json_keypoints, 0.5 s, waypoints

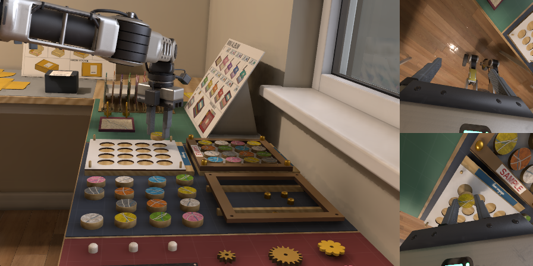R 551 -75 55, -1 0 -100, 37 -93 -1, 36. L 325 240 249, 0 0 -100, 0 -100 0, 110. Base. Camera -91 -1027 384, 61 74 -27, 78 -62 7
{"right": {"points": [552.4, -75.5, 175.4, 540.8, -48.8, 55.7, 561.4, -101.1, 55.2]}, "left": {"points": [324.5, 239.9, 369.1, 324.6, 175.0, 249.1, 324.5, 305.0, 249.2]}, "base": [0.0, 0.0, 0.000]}

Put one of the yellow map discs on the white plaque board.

{"right": {"points": [562.5, -70.6, 165.8, 559.5, -60.4, 45.9, 565.2, -79.6, 45.8]}, "left": {"points": [324.4, 239.7, 369.3, 324.4, 174.7, 249.3, 324.4, 304.7, 249.3]}, "base": [-0.1, 0.1, 0.000]}
